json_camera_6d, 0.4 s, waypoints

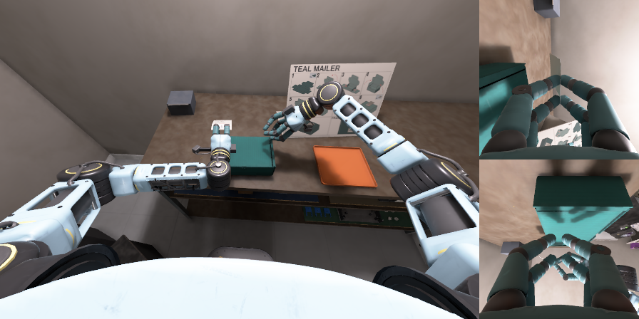R 113 -100 600, -71 39 59, 0 83 -55, 7, tips 19 -12 131, 19 12 131, -19 12 131, -19 -12 131. L -64 -111 598, -3 -70 71, 2 -71 -70, 0, tips 18 7 130, 19 -4 129, -19 -4 130, -19 7 131. Base. Head 4 56. Camera 1379, 0 -55 -83
{"right": {"position": [0.113, -0.100, 0.600], "rotation": [0.708, 0.392, 0.587, -0.005, 0.835, -0.551], "gripper": 0.007, "thumb": [0.019, -0.012, 0.131], "index": [0.019, 0.012, 0.131], "middle": [-0.019, 0.012, 0.131], "ring": [-0.019, -0.012, 0.131]}, "left": {"position": [-0.064, -0.111, 0.598], "rotation": [-0.999, 0.005, -0.039, 0.024, -0.713, -0.701], "gripper": 0.000, "thumb": [0.018, 0.007, 0.130], "index": [0.019, -0.004, 0.129], "middle": [-0.019, -0.004, 0.130], "ring": [-0.019, 0.007, 0.131]}, "base": [0.000, 0.000, 0.000], "head": [0.062, 0.982]}

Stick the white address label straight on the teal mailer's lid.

{"right": {"position": [0.114, -0.100, 0.600], "rotation": [0.708, 0.392, 0.587, -0.005, 0.835, -0.551], "gripper": 0.007, "thumb": [0.019, -0.012, 0.131], "index": [0.019, 0.012, 0.131], "middle": [-0.019, 0.012, 0.131], "ring": [-0.019, -0.012, 0.131]}, "left": {"position": [0.020, -0.057, 0.563], "rotation": [-1.000, -0.005, -0.020, 0.017, -0.748, -0.663], "gripper": 0.000, "thumb": [0.018, -0.004, 0.125], "index": [0.019, 0.009, 0.122], "middle": [-0.019, 0.012, 0.121], "ring": [-0.019, -0.011, 0.121]}, "base": [0.000, 0.000, 0.000], "head": [0.062, 0.982]}
